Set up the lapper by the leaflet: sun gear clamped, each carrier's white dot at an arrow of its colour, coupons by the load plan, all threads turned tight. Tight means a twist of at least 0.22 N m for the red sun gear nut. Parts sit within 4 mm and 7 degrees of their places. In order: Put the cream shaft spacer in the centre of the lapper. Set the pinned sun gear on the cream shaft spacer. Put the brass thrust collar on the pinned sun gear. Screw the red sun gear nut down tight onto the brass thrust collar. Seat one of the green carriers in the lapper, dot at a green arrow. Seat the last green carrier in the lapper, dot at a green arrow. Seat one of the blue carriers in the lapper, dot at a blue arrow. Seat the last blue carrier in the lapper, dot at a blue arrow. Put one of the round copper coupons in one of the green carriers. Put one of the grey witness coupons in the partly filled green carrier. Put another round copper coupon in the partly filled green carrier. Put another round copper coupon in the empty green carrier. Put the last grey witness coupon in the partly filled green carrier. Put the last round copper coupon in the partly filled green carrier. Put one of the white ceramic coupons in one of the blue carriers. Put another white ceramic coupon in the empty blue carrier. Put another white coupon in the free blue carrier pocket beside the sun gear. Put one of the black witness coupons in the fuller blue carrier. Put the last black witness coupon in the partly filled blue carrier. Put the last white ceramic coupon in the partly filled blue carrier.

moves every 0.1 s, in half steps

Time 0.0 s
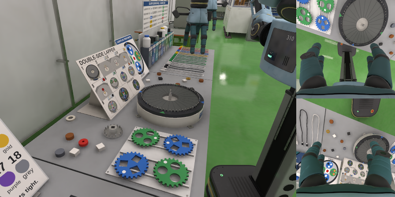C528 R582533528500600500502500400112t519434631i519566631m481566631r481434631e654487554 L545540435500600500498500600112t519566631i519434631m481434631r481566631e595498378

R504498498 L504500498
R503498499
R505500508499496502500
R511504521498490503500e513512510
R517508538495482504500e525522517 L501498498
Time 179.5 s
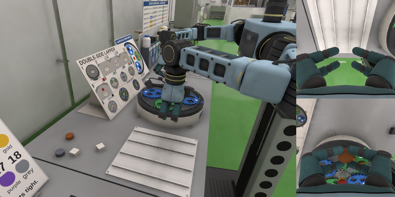C528 R527598499500600501598500522006t519489607i519511608m481510607r481490608e580545553 L521588380500600500531500595025t519521610i519479609m481479609r481521609e572533322

R507468364499518502500
R505470363499516502500
R505474363497516501500
R505480363498516499500
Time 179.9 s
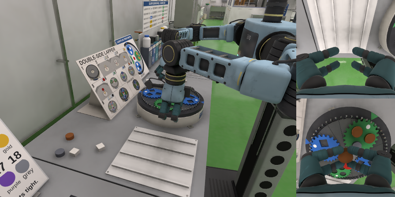C528 R527594476500600501599500512006t519489607i519511608m481510607r481490608e568544541 L521588380500600500531500595025t519521610i519479609m481479609r481521609e572533322

R507490364498518499500
R507504364499518502500
R508522367499518502500
R508538374499516502500
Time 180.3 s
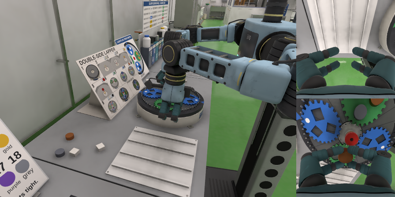C528 R528594454501600501600499502006t519489607i519511608m481510607r481490608e559545523 L521588380500600501531500595025t519521610i519479609m481479609r481521609e572533322

R508550390497514501500
R507556411497512501500
R506556443
R503550472
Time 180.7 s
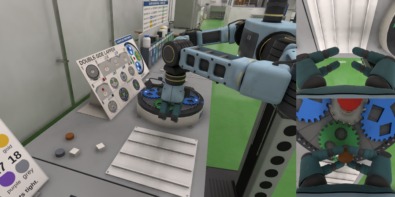C528 R529602438501600501600499495006t519489607i519511608m481510607r481490608e556549509 L521588380500600501531500595025t519521610i519479609m481479609r481521609e572533322

R502534492498500503500
R502518501
Ri500488490m500491494
hold
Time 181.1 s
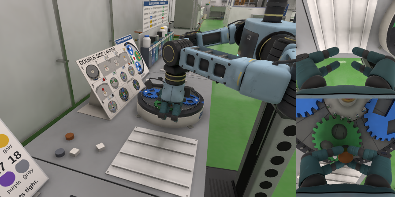C528 R529607437500600500600500495006t519489607i519511608m481510607r481490608e556551508 L521588380500600501531500595025t519521610i519479609m481479609r481521609e572533322

hold
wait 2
R502498504
hold
R502498504
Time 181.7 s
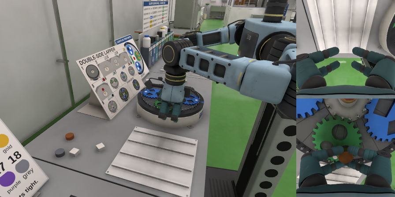C528 R529607437500600500600500495006t519489607i519511608m481510607r481490608e556551508 L521588380500600501531500595025t519521610i519479609m481479609r481521609e572533322

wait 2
R503500502
R503504502
R503508502
R503512502
